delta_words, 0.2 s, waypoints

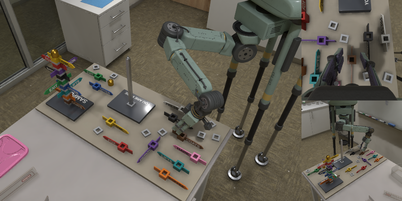R 134 955 776, -35 90 27, 60 0 80, 48. Base. Camera 1802, 0 72 70, 100 0 0

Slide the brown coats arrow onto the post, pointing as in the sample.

R right 16 down 9 near 12 tipaway 0 B500500500
